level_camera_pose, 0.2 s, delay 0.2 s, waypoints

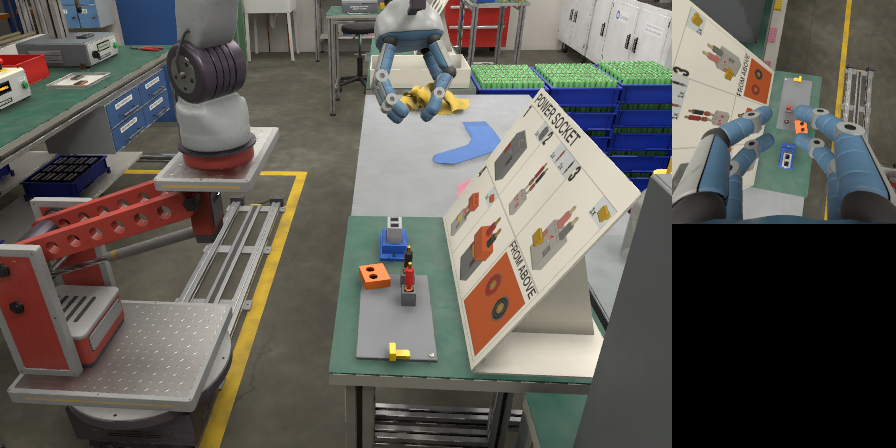R 104 225 731, 6 86 -50, -100 1 -10, 24, tips 18 -20 147, 18 20 147, -18 20 147, -18 -20 147. Camera 517, -1 49 87, 100 2 0
R526556433506586450400501490024t500500500i500500500m500500500r500500500

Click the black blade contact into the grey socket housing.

R526563433506586450400501490024
